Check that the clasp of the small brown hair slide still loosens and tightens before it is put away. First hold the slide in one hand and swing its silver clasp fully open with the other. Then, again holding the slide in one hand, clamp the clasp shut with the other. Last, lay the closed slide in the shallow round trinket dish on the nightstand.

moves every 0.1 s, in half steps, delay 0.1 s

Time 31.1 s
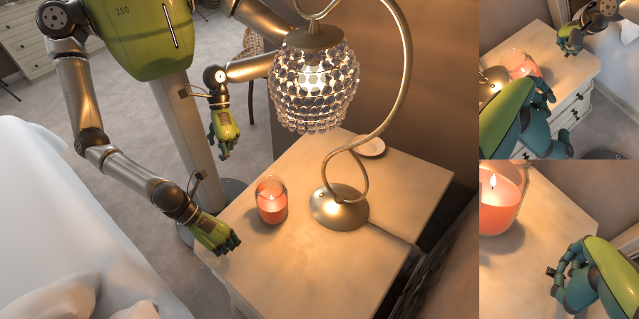C546 R466676342515599504583489445000t518540606i520553607m506543571r490540563l479539557e370624402 L460647402462592500454481587029t516484607i516423608m506456574r490460566l479461560e538609471

R498474501516498474500 L468494496502482530500e490514507
R498474501517500476500 L466494497502482530500
R497472500517500476500 L465494496503484532500
R498472501514498475500 L465496496505484531500
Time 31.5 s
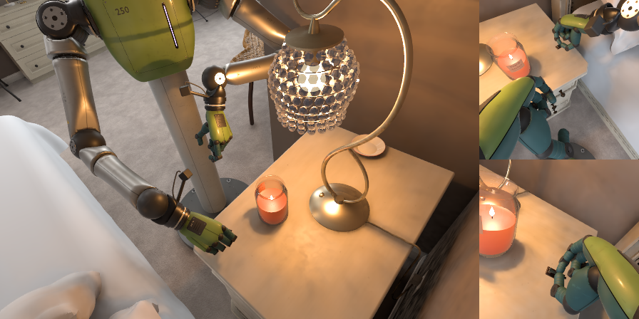C546 R467669342534593516580480444000t518540606i520553607m506543571r490540563l479539557e367625402 L451645401442581495449468579029t516484607i516423608m506456574r490460566l479461560e535613473

R498474501516498474500 L470496492504482529500
R500474503516498474500 L478496484502482530500
R501472502514498475500 L490496473502484530500
R500472500516498474500 L501498460505484531500
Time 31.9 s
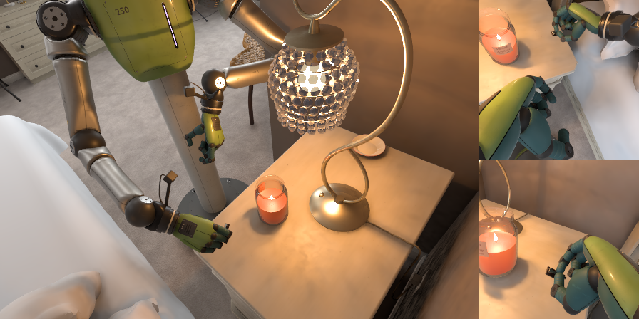C546 R467663343550582526576472442000t518540606i520553607m506543571r490540563l479539557e366626404 L444644399426566489448453572029t516484607i516423608m506456574r490460566l479461560e532618476

R497476502516498474500 L510498449504482529500
R492476503516498474500 L514500443502482530500e494504499
R490476503517498476500 L515500442502482530500
R484476502516498474500 L518500440503482532500
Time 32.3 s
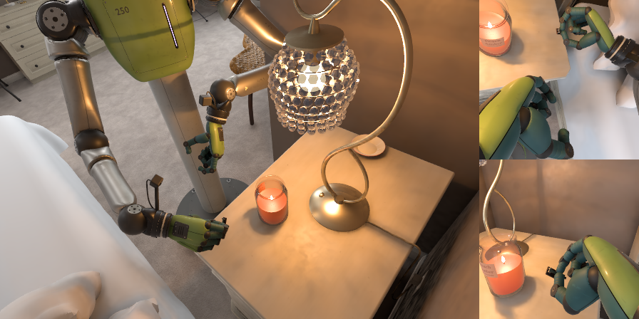C546 R467657344565567536571464439000t518540606i520553607m506543571r490540563l479539557e367628406 L445643388414548480452440563029t516484607i516423608m506456574r490460566l479461560e530620476

R478480504516498474500 L515500442505482531500
R475480503515498477500 L515500442504482529500
R470480502516498474500 L515500442502482530500
R468480503516498474500 L516500444504484529500
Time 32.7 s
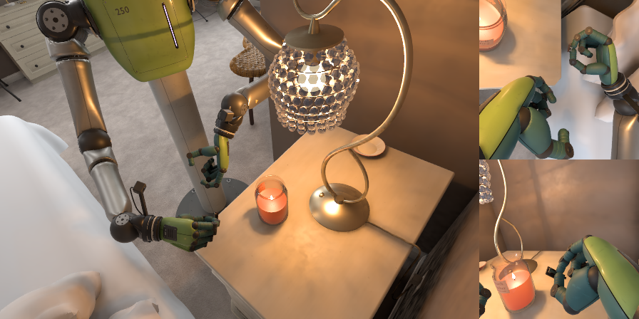C546 R463651345575549544564459435000t518540606i520553607m506543571r490540563l479539557e368630408 L448642374409527469460427555029t516484607i516423608m506456574r490460566l479461560e527622475

R469482505517498476500 L514500443504484529500
R470480502517498476500e495504506 L514500441502482530500e479510481
R468480503516498474500e495504506 L512502442502482530500
R469482505514498475500 L514500443504482529500
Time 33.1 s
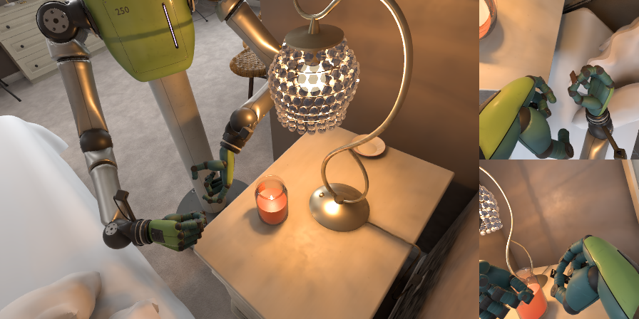C546 R456645345582527550557455431000t518540606i520553607m506543571r490540563l479539557e367631411 L451641361410506458471418549029t516484607i516423608m506456574r490460566l479461560e522625471

R472484505512498476500 L513500446504482526500
R484488502508498484500 L508500467502490516500
hold
R500498500
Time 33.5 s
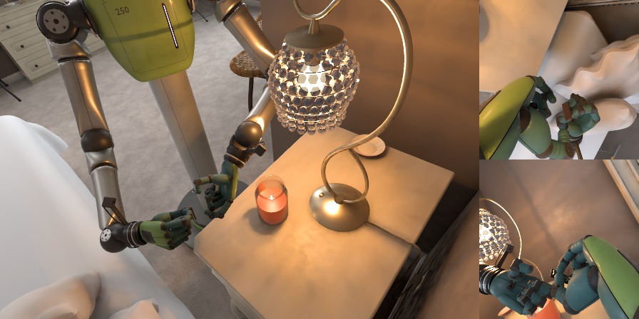C546 R450641346585509552550453427000t518540606i520553607m506543571r490540563l479539557e367632413 L454641350415491448482412544029t516484607i516423608m506456574r490460566l479461560e517627467

hold
R500500500
hold
hold
L493506493494494499500
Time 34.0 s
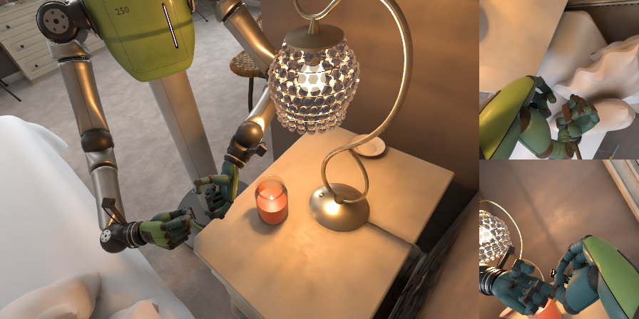C546 R450641346585509552550453427000t518540606i520553607m506543571r490540563l479539557e367632412 L454641350415491448482412544029t516484607i516423608m506456574r490460566l479461560e517627467

R501500502 L486512488486488498500
R500500503 L482512486485488496500
R498500501502502499500 L486510488488490497500
L487504489
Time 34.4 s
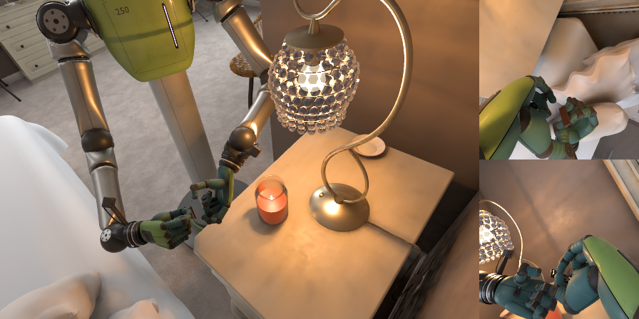C546 R450641347585509552550453427000t518540606i520553607m506543571r490540563l479539557e367633413 L451643347419488443477417551029t516484607i516423608m506456574r490460566l479461560e512630468

R500500500500500500500 L487502492497498500500
L489498491
L490498493
Rt502503499m500500499r500501499 L494498495
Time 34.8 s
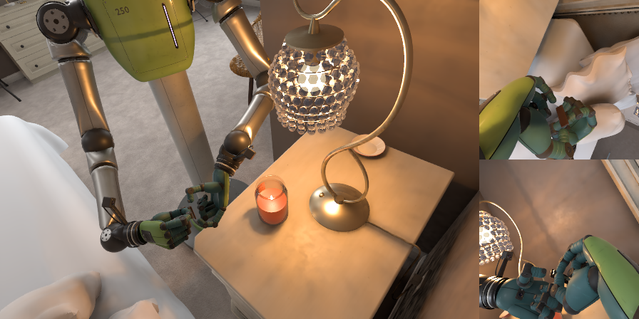C546 R450641346585508552549453427000t518540606i520553607m506543571r490540563l479539557e367633413 L449643345420487442475418552029t516484607i516423608m506456574r490460566l479461560e508632467

hold
L500500500
hold
Lt500498499i500503500
Lt501495499i501505500
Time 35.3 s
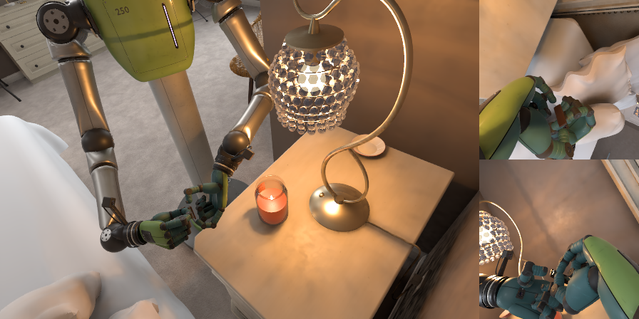C546 R450641346585508552549453427000t518540606i520553607m506543570r490541562l479539557e367633413 L448643345420487442475418552029t516484607i516423608m506456574r490460566l479461560e507632466

L503498500i501505500
Lt501496500i501505500
Li500505500
Lt500498500i500505500
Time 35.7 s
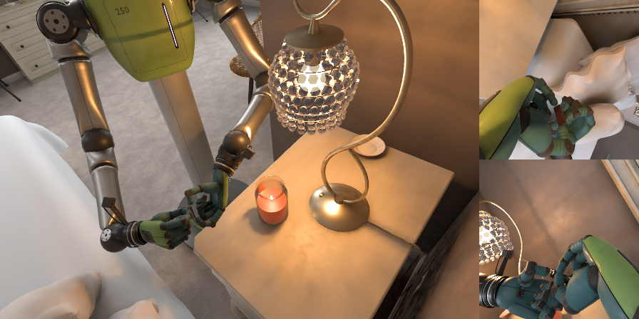C546 R450641346585508552549453427000t518540606i520553607m506543570r490541562l479539557e367633413 L448642345420487442475418552021t517479606i517429608m506456574r490460566l479461560e508632467

Lt500498500i499500500
Lt500499500i500501500
Lt500496499i501506498m500500499r500500499l500500499
Lt500491497i502511495m500500497r500500497l500500497
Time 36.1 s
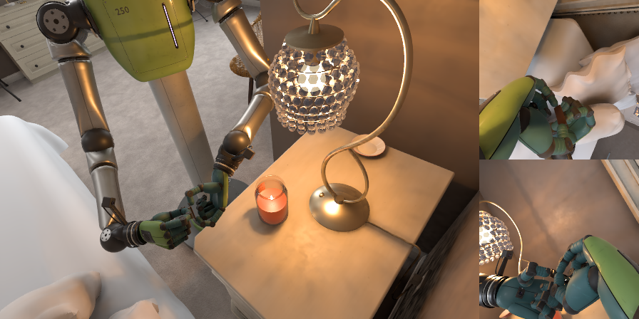C546 R450641346585508552549453427000t518540606i520553607m506543570r490541562l479539557e367633413 L448642345420487442475418552019t517477606i517430608m506456574r490460566l479461560e508632467

Lt501487495i503515493
Lm500500497r500500497l501500497
Lt501486495i503516493m500500497r500500497l501499498
Lm500500497l501499498
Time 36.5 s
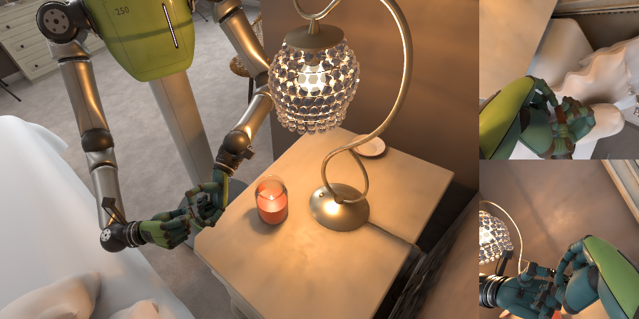C546 R450641346585508552549453427000t518540606i520553607m506543570r490541562l479539557e367633413 L448642345420487442475418552018t517477607i518431608m506456570r491460562l479461556e508632467

Lm500500497r500500497l500500498
L499498498502500499500
R500500500496504505500 L500498500505496494500m500500497r499500497l500500498
R498500501491508511500 L500498503507492490500
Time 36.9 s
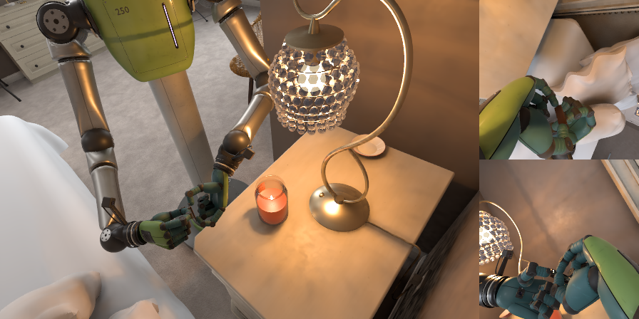C546 R450641346585509552549453427000t518540606i520553607m506543570r490541562l479539557e367633413 L449642345420489441474418551018t517477607i518431608m506456567r491460559l479460554e508632467

R497500502488512514500 L500498503511488487500m500500497r500499498l500499498
R497498500488514514500 L501496502514486485500
R497498500488512514500 L501496502514486485500
R499498498489510513500 L501496502511488487500m500499499r499499499l500499499
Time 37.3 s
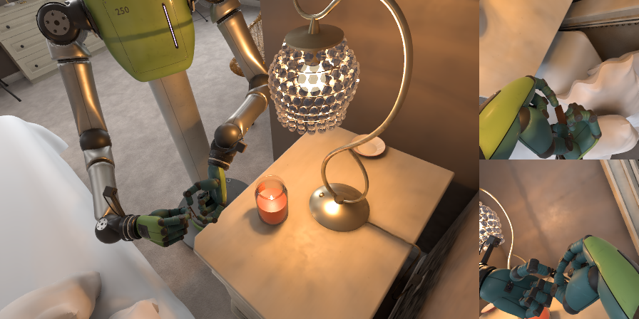C546 R450641346588522543548452427000t518540606i520553607m506543570r490541562l479539557e362635417 L449642345425502434462417541018t517477607i518431608m506456564r491459557l479459552e502635467

R500500500495506506500
hold
Lr500498499
hold
R500500500498502501500 L500500500502500499500
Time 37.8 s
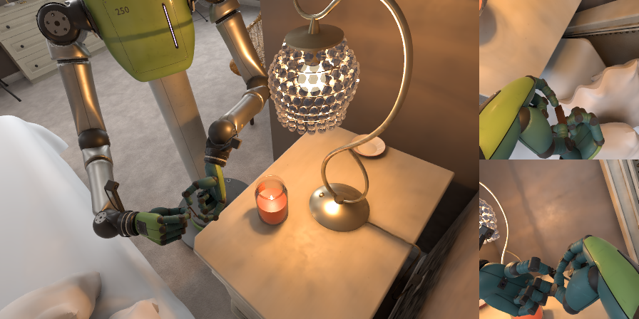C546 R450641346588527539547451427000t518540606i520553607m506543570r490541562l479539557e360636419 L449642346428507431457417537019t517477607i518431608m506455563r490458556l478458551e499636467

R500500500495504506500 L500500500504496495500
R498498501491508509500 L500498503509492491500e491500491
R498498501488512511500 L500498503512488489500e488500487
R497498500488512514500 L501496502512486486500
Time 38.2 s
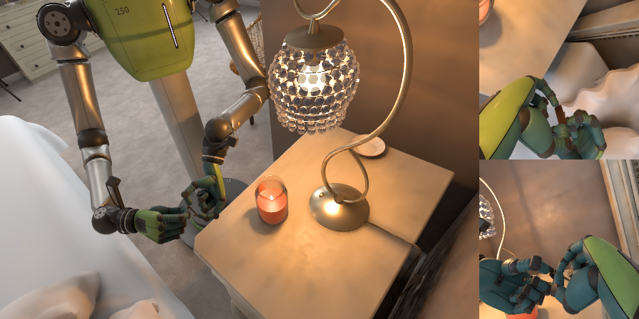C546 R449641346588533533546450427000t518540606i520553608m506543570r490541562l479539557e358636420 L449642346431514429452418531019t517477607i518431608m506455563r490457556l478458551e498636466

R497496500486512515500 L500496503514486485500
R497498500486514515500 L500498503514488485500
R498498501489512513500 L500498503512488486500
R498498501491510511500 L500498503509490489500
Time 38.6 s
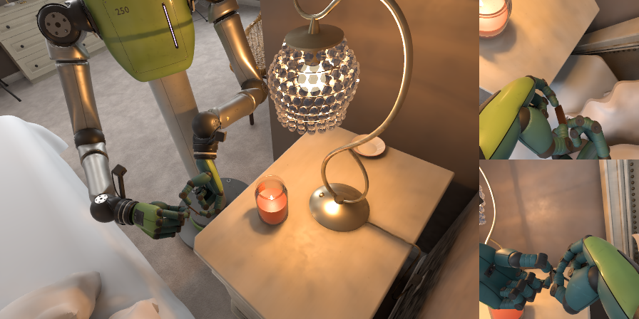C546 R449641345587546521545448428000t518540606i520554608m506543570r490541562l479539557e354637423 L450642346440528425441421518019t517477607i518431608m506455563r490457556l478458551e494636462

L500498500505494494500
hold
hold
hold
R498498501496504505500e484496499 L501500502504496495500
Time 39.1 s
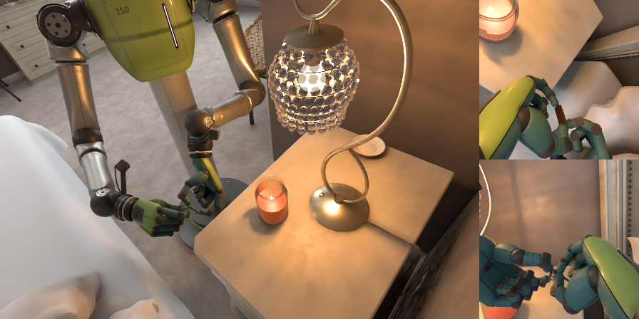C546 R449641345585549517545447428000t518540606i519554608m506543570r490541562l479539557e351637423 L450642346445533423437424513019t517477607i518431608m506455563r490457556l478458551e492635460

R497498500490508510500 L500498503510492490500
R497496500488510511500 L498496501512490489500t502485494i502515493
R497496500491510511500 L501498502509490489500
R498498501495506506500 L501500502505494494500
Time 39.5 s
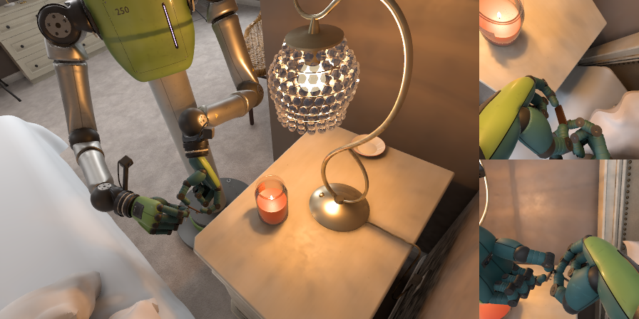C546 R449641345583555510544446429000t519540606i519554608m506543570r490541562l479539557e348637424 L450642347450540423432427506019t517477607i518431608m506455563r490457556l478458551e490634457

hold
hold
hold
R499500498502498496500 L502502499497502502500
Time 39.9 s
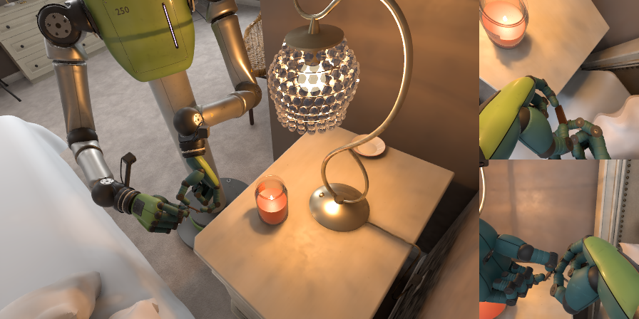C546 R449641345582557506544445429000t519540606i519554608m506543570r490541562l479539557e347637424 L450642347453543423430429502019t518477607i518431609m506455563r490457556l478458551e489634455

R499500498505494494500 L502502499495506506500
R500502500509492491500 L502504499493508510500
R500502500509490489500 L500502497491510511500
R500500500511490487500 L500502497488512511500e523502518
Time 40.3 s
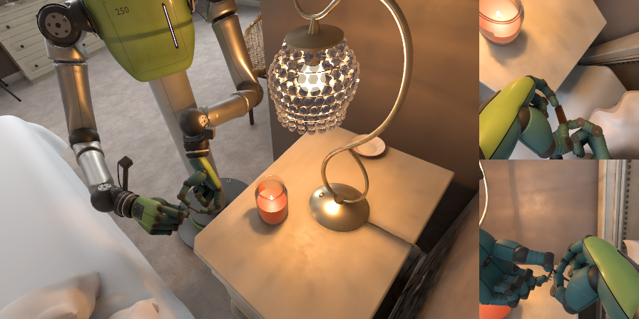C546 R449641345584552513544446428000t518540606i519554608m506543570r490541562l479539557e349637423 L450642347448537423434425509019t518477607i518431609m506455563r490457556l478458551e490635458

R500500500512488486500 L500502497487512512500
R503502500512488486500 L500502497488512514500
R503502500512488486500 L500502497489512515500
R503502500512486486500l500500499 L500504497486514515500
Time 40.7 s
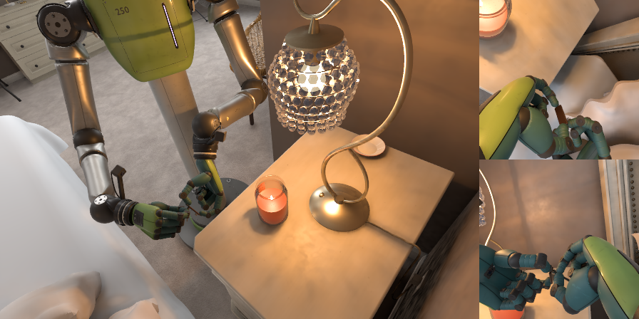C546 R449641345588542525545448427000t518540606i519554608m506543570r490541562l479539557e353637422 L450642346438524425443421521019t518477607i518431608m506455563r490457556l478458551e494636462

R503504500514486485500 L498504497484514516500
R503504500514486485500m500500499r500500499 L498504497487514517500
R504502502514486485500l500501499 L498502497486514515500
R504502502512488486500m500500499 L498502494486514515500
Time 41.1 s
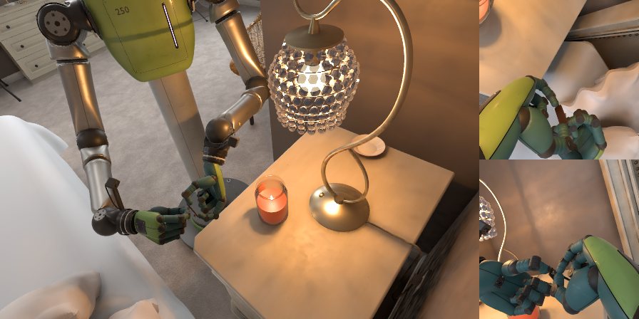C546 R449641346588529537547450427000t518540606i520554607m506543570r490541562l479539556e358636419 L449642346428509431456417535019t518477607i518431608m506455563r490457556l478458551e498636466

R504504502512488486500 L498502497486514515500
R504502502512488486500 L498500497488512514500
R504504502512488486500 L497502495489512513500e531484495
R504504502511488487500 L497502495489512513500
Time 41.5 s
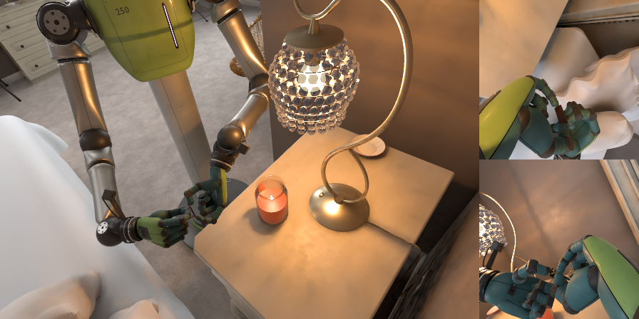C546 R450641346587515547548452427000t518540606i520554607m506543569r490541561l478540555e363634416 L449642345422494438469417547019t519477607i518431608m506455563r490457556l478458551e503635468

R507504503510490490500l500500501 L498502497489510513500
R505502504509492491500m500500501 L496500498490510510500
R505502504507492493500r500500501 L498500497493508507500
R504502502505494497500
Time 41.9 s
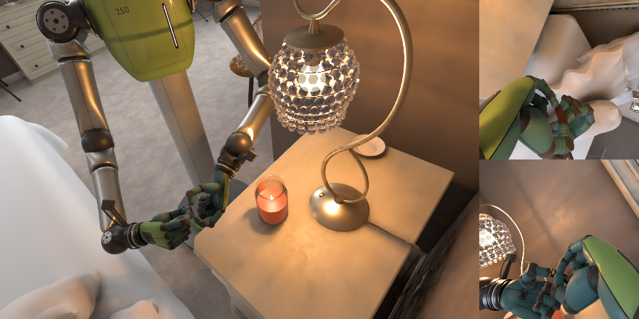C546 R450641346584504554550453427000t518540606i520554607m506543570r490541561l478540556e368632412 L448642345419483445480419555019t519477607i518431608m506455563r490457556l478458551e510631466

R502502503502498499500l501499500
hold
hold
Rt501502499i500497499
Rt500501500i500499500
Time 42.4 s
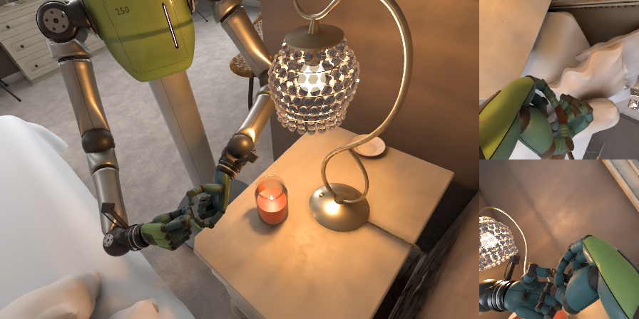C546 R450641346583502556550453427000t518540606i520554607m506543570r491541562l479539556e369631411 L449642345418481445481419556019t518477607i518431608m506455563r490457556l478458551e511630465

Rt500499500i500501500
Rt500498500
Rt500497500i500502500
Rt501496500i500503500
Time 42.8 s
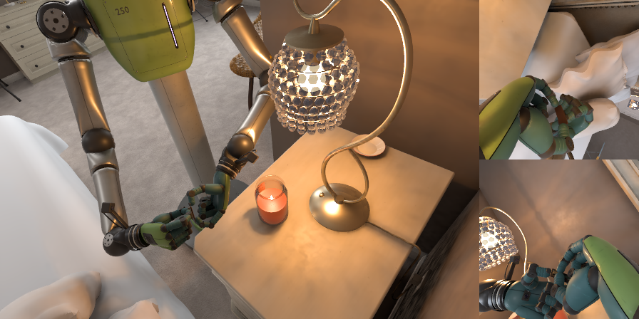C546 R450641347583502556550453427000t518540606i519555607m506543570r491541562l479539556e369631411 L449642345418481445481419556019t518477607i518431608m506455563r490457556l478458551e511630465

Rt500494501i499507500m500500501l500500501
Rt500492502i499507501m500500502r500500502l500500502
Rt499492502i498507501m500500503
Rt499498500m500500503r500500502l500500502
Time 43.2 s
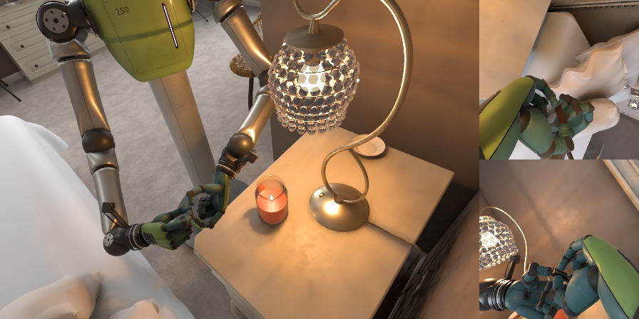C546 R450641347583502556550454427004t518533606i519560607m506543571r491541563l479539557e369631411 L448642345418482445481419556019t519477607i518431608m506455563r490457556l478458551e511630465

Rr500500502
Ri500500501
Rt500501500i500498500l500500501
hold
R499500498i500498500
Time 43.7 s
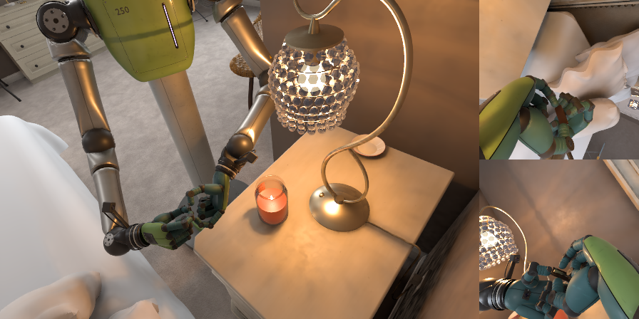C546 R450641347583503556550454427007t517531606i518564608m506543574r491541566l479539559e369631411 L448642345418482446481419556019t519477607i518431608m506455563r490457556l478458551e511630465

R490500493
R478500486
R473498483
R473496480
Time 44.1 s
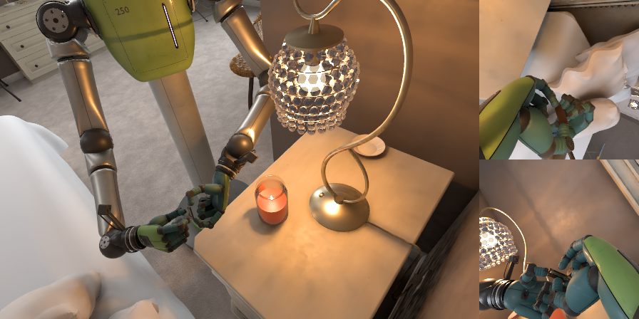C546 R447641345583503556550454427006t517532606i518562608m506543574r491541566l479539560e368631410 L448642345418482445481419556019t519477607i518431608m506455563r490457556l478458551e511630465

R467482475 L500500500498500501500
R459466468
R454456464
R456454465e470480475 Lt499485494
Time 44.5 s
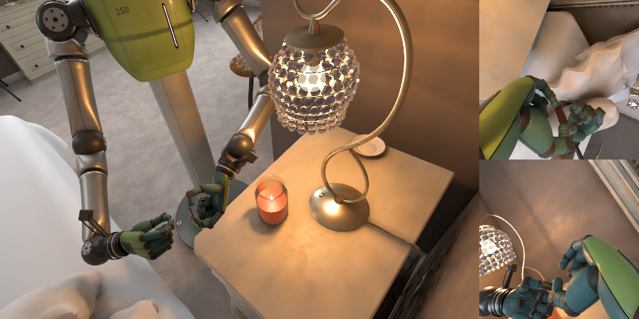C546 R439636339583503556550453427006t517532606i518562608m506543574r491541566l479539560e365628406 L448642345418481446481420556019t519477607i518431608m506455563r490457556l478458551e511630465

R472472478
R491490491
hold
hold
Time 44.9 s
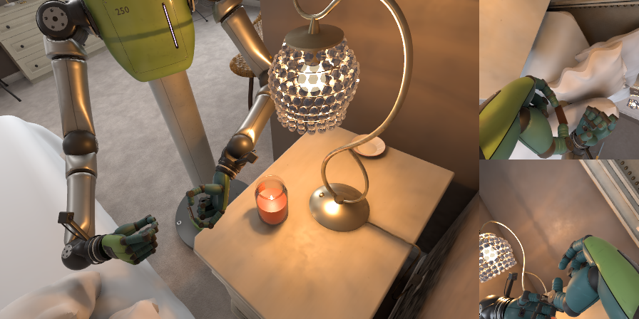C546 R434630335583503556550454427006t517532606i518562608m506543574r491541566l479539560e361625403 L448642345418481446481419556019t518477607i518431609m506455563r490457556l478458551e511630465

hold
Le482512506
Le458528513
Le446532517
Le440530516
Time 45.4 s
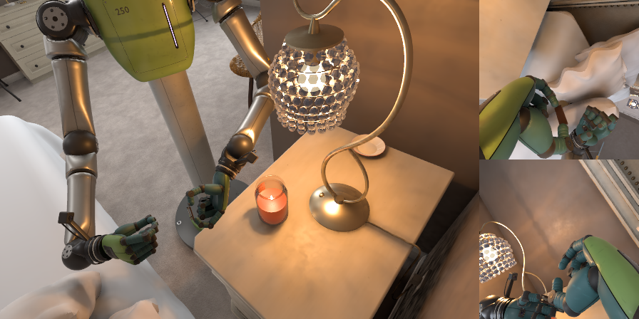C546 R434630335583503556550454427006t517532606i518562608m506543574r491541566l479539560e361625403 L448642345418481446482419556019t518477607i518431609m506455563r490457556l478458551e507633467

L502500499e438528513
Le434526511
Le449516507
hold
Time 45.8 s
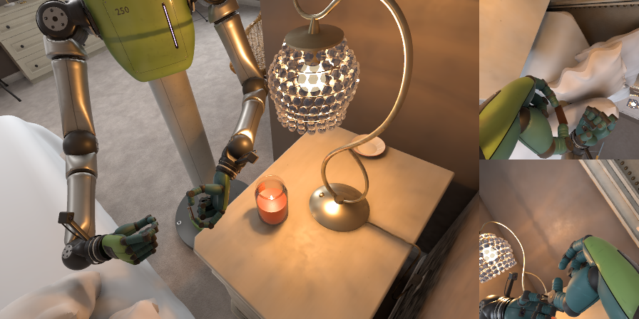C546 R434630335583503556550454427006t517532606i518562608m506543574r491541566l479539560e361625403 L448642345418481446482419556019t518477607i518431609m506455563r490457556l478458551e493639469

hold
L520504520502498496500e524500520
L536506543501496492500e537502545
R501500502 L535506563500492483500
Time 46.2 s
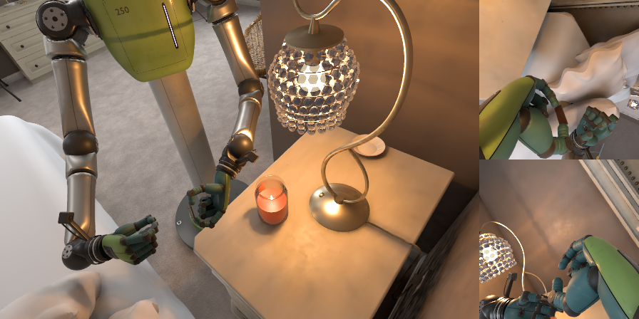C546 R434631335583502556550454427006t517532606i518562608m506543574r491541566l479539560e361625403 L450643346418482445480419556019t518477607i518431609m506455563r490457556l478458551e493640472

L527504579500488473500
L523500584502486469500
L525500586501484467500
L525502586501484467500
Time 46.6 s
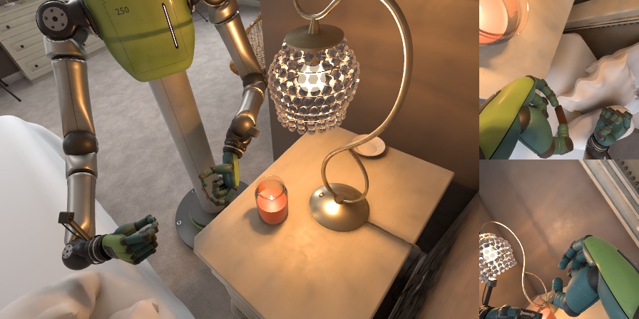C546 R434631335583503556550454427006t517532606i518562608m506543574r491541566l479539560e361625403 L457644362421498439461424553019t518477607i518431609m506455563r490457556l478458551e495642489

L523502584502484469500
L523502584502484469500
L523502584501486470500
L530506577501486470500
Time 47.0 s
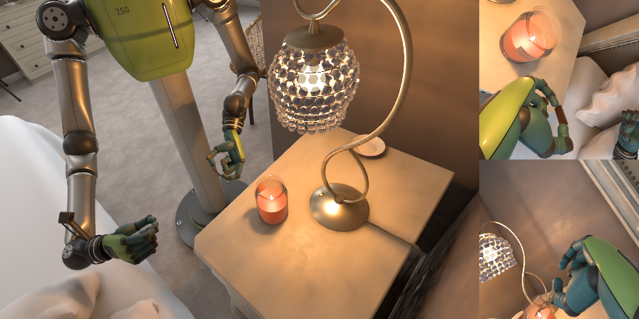C546 R434631335583503556550454427006t517532606i518562608m506543574r491541566l479539560e361625403 L462645381431517430438436545019t518477607i518431609m506455563r490457556l478458551e489643508

L538512566502486469500e478484572
L550518553508486470500e491484553
L562524542515486472500e503488532
L573528529519488474500
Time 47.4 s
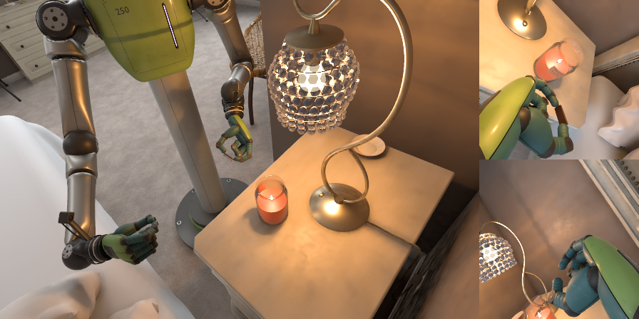C546 R434631335583503556550454427006t517532606i518562608m506543574r491541566l479539560e361625403 L472648396445534424420451536019t518477607i518431609m506455563r490457556l478458551e484640524

L583532519520488473500
L588536513520488473500
L590538512521486475500e527498490
L587538511520486476500e529498489
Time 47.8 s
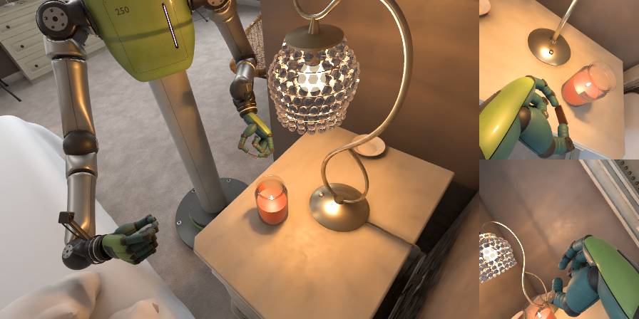C546 R434631335583503556550454427006t517532606i518562608m506543574r491541566l479539560e361625403 L490656401461555426409465522019t518477607i518431609m506455563r490457556l478458551e489638526

L590538512520486473500e525498487
L589536510520488473500
L589536510520488476500
L591536511520486473500
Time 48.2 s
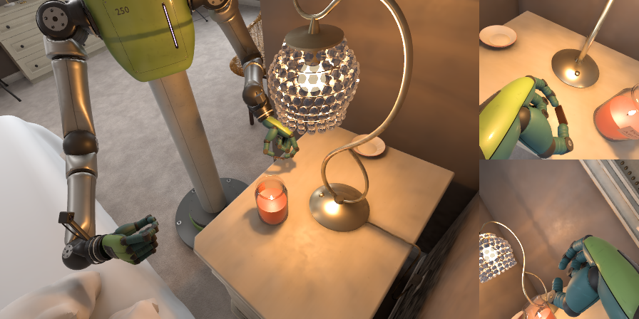C546 R434631335583503556550454427006t517532606i518562608m506543574r491541566l479539560e361625403 L511665404480571433402481509019t518477607i518431609m506455563r490457556l478458551e495638523

L588532513521486475500e522498479
L590524516521486478500e531496478
L590516519523486481500e532496477
L592508522526484489500e535494470
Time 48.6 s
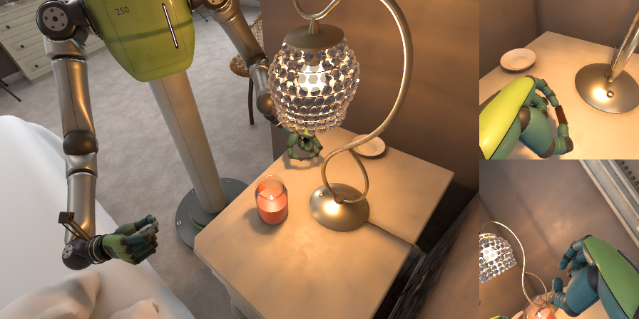C546 R434631335583503556550454427006t517532606i518562608m506543574r491541566l479539560e361625403 L532672407500583444400499497019t518477607i518431609m506455563r490457556l478458551e500637519

L592500525528482495500e539492465
L593494527529480496500e542490462
L594490528529480496500e544486461
L595486530529482496500e544484461
